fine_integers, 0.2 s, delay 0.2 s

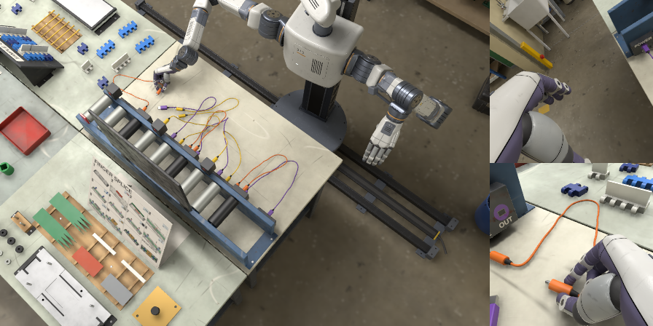R 478 -578 14, 60 8 -79, 14 -99 0, 3, tips 16 33 124, 16 59 125, 6 44 65, -10 42 58, -21 41 53. L 451 399 417, 0 0 -100, -100 0 0, 96, tips 15 12 123, 21 -106 124, 4 -106 125, -13 -107 122, -28 -104 102. Base. Camera 1215 407 1880, -31 -22 -93, -52 85 -3
47758,-57819,1427,-29282,-2031,-9906,333,1612,3303,12385,1571,5884,12535,604,4388,6534,-996,4178,5816,-2148,4117,5274,45067,39891,41700,22223,-22194,-8,9600,1508,1197,12309,2108,-10566,12423,399,-10619,12530,-1253,-10690,12154,-2813,-10438,10222,0,0,0

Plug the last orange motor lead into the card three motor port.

47763,-57820,1462,-29282,-2023,-9915,1084,1597,2707,12414,1466,6451,12576,597,4391,6528,-1045,4172,5784,-2098,4115,5279,45046,39897,41703,22224,-22194,-5,9600,1508,1197,12309,2108,-10565,12424,399,-10619,12530,-1253,-10690,12154,-2814,-10437,10222,-2,-1,0
